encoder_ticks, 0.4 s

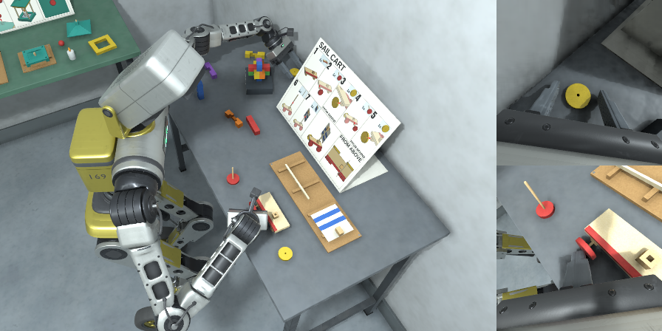R joints 12 40 -23 129 -108 82 -34, 329 -90 23, 7 67 -74, 99 -11 -1, 0. L joints 57 64 -60 38 -50 64 -82, 541 543 16, 60 -44 -67, -59 -81 0, 64. Torso joints 335. Base. Camera 290 -757 1186, 3 59 -81, 100 -5 0
2189,2501,1784,3518,824,2977,1657,0,2695,2772,1361,2479,1482,2772,1120,64,335,0,0,2048

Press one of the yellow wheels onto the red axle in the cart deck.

2213,2486,1772,3494,820,2982,1655,0,2695,2772,1361,2477,1483,2773,1118,1,335,0,0,2048
